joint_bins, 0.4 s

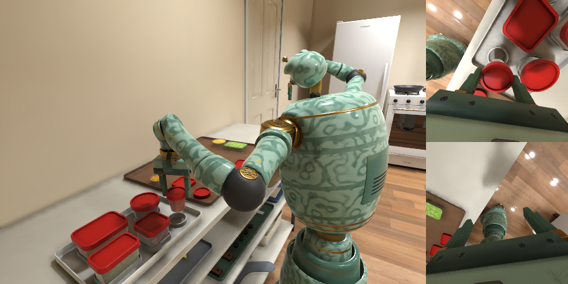R joints 165 66 -120 106 -115 141 -171, 411 -368 274, 1 0 -100, -42 -91 0, 110. L joints 113 121 -82 123 145 -134 2, 242 545 100, 1 0 -100, 76 65 0, 65. Torso joints 226. Base. Camera -344 831 484, 76 -57 -33, -61 -79 -5

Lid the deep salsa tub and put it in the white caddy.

128 128 128 128 128 128 128 255 128 128 128 128 128 128 128 128 128 113 142 128
